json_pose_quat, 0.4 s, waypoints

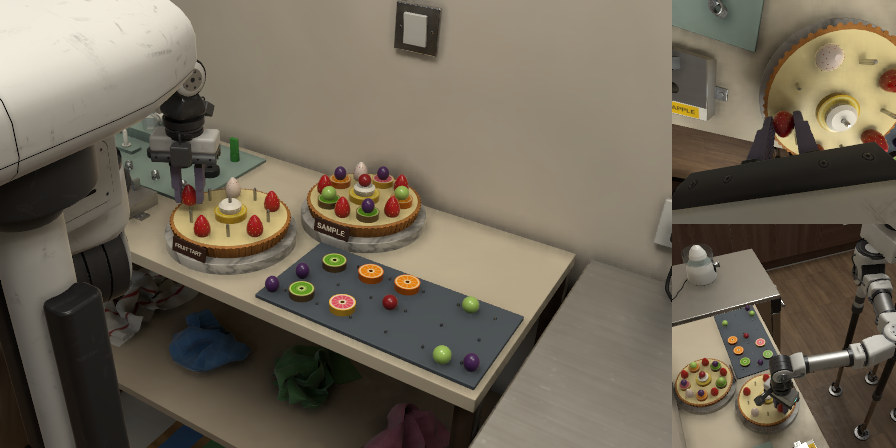R 720 292 76, -1 0 -100, 49 -87 0, 26. Base. Camera -147 -550 729, 73 45 -51, 54 -84 3
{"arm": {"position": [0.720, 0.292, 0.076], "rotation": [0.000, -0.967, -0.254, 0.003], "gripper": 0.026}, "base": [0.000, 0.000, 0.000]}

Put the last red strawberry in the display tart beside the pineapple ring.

{"arm": {"position": [0.721, 0.292, 0.065], "rotation": [0.002, -0.967, -0.255, -0.002], "gripper": 0.015}}
